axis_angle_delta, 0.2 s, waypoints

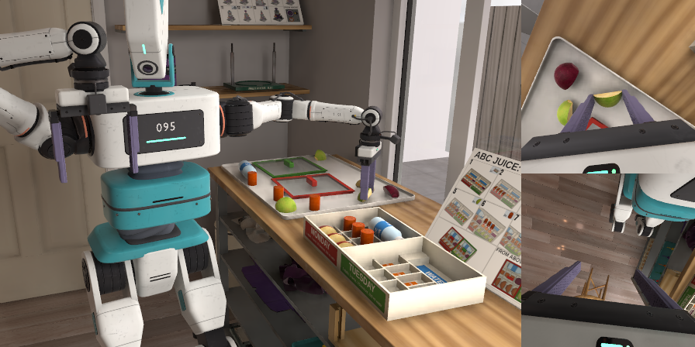R 316 -197 1098, 0 0 -100, 0 100 0, 128. L 84 708 833, 0 0 -100, 58 -82 0, 67. Base. Camera 1337 -389 1394, -84 46 -29, 48 88 0

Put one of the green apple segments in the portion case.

right position: 0.0 0.0 0.0
left position: 1.8 -1.0 6.0; rotation: 0.64 0.69 -0.33 0.2; gripper: 6.4
base: 0.0 0.0 0.0
